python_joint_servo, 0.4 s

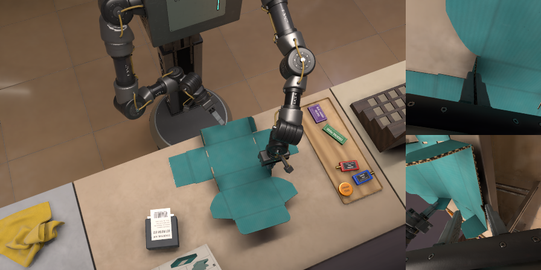R joints 27 15 -111 109 76 -56 -57, 369 5 908, 71 35 -61, -67 7 -74, 45. L joints 72 2 -94 41 -68 -12 -60, 640 109 921, 11 -2 -99, -11 -99 1, 2. Torso joints 910. Base. Camera 933 -322 2251, -36 16 -92, 39 92 1
right.servo_j([0.471, 0.262, -1.939, 1.900, 1.328, -0.981, -1.003])
right.gripper.move(0.045)
left.servo_j([1.252, 0.042, -1.633, 0.710, -1.181, -0.201, -1.043])
left.gripper.move(0.002)
torso.move(0.910)
base.move(0.000, 0.000, 0.000)

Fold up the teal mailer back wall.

right.servo_j([0.487, 0.307, -1.853, 1.825, 1.063, -0.962, -0.784])
right.gripper.move(0.017)
left.servo_j([1.253, 0.041, -1.634, 0.704, -1.181, -0.198, -1.046])
left.gripper.move(0.000)
